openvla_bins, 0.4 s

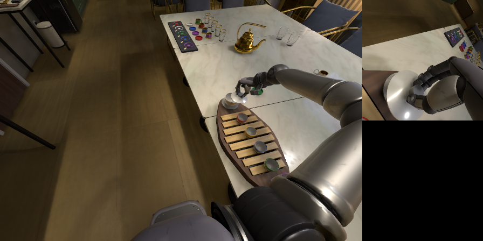R 290 -129 695, 0 57 82, -47 -73 51, 13, tips 13 24 104, 18 50 105, 4 51 105, -9 34 56. Base. Head -15 55. Camera 672, 0 -57 -82

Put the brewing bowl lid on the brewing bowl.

128 128 128 128 128 128 0 128 128 128 128 128 128 128 128 128 128 128 128 172 130 125 128 128
